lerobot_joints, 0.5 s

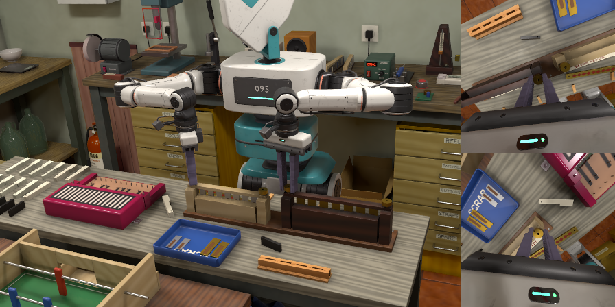R joints 95 36 -84 107 -84 97 -53, 424 -132 119, 0 0 -100, -83 -56 0, 25. L joints 105 45 -93 109 -77 94 53, 422 181 139, 0 0 -100, -21 -98 0, 24. Torso joints 309. Base. Camera 1779 690 906, -81 -41 -41, -42 91 -8
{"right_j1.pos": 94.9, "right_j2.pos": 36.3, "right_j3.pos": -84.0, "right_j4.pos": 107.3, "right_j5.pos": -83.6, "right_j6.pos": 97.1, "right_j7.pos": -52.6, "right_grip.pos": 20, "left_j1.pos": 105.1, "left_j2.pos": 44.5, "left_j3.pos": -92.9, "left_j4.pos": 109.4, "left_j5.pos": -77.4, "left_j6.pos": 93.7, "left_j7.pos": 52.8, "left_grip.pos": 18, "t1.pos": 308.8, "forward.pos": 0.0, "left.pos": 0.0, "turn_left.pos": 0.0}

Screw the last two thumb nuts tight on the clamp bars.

{"right_j1.pos": 96.9, "right_j2.pos": 36.3, "right_j3.pos": -86.5, "right_j4.pos": 107.2, "right_j5.pos": -82.5, "right_j6.pos": 95.5, "right_j7.pos": 10.2, "right_grip.pos": 0, "left_j1.pos": 101.4, "left_j2.pos": 44.7, "left_j3.pos": -88.4, "left_j4.pos": 109.7, "left_j5.pos": -79.4, "left_j6.pos": 95.9, "left_j7.pos": -9.4, "left_grip.pos": 0, "t1.pos": 308.9, "forward.pos": -0.2, "left.pos": 0.0, "turn_left.pos": 0.0}
